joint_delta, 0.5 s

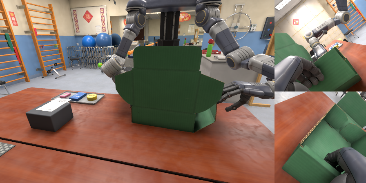R joints 32 34 -52 71 64 -83 -76, 475 -99 732, 0 2 -100, -1 100 2, 42, tips 15 18 124, 21 75 126, 4 75 126, -12 76 122, -28 78 110. L joints 40 49 -38 36 95 -108 -107, 494 234 811, -5 -57 -82, 7 82 -57, 45, tips 15 -17 124, 21 -77 125, 4 -77 125, -12 -77 122, -28 -79 109. Torso joints 536. Base. Camera 1011 24 1052, -90 -22 -38, -24 97 -2

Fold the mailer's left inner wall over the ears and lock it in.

R498498495493488505500501t500500500i500500499m500502500r500500500l500500500 L436432543535553533528501t500500500i501500500m500500500r500500500l500499500 B500500500
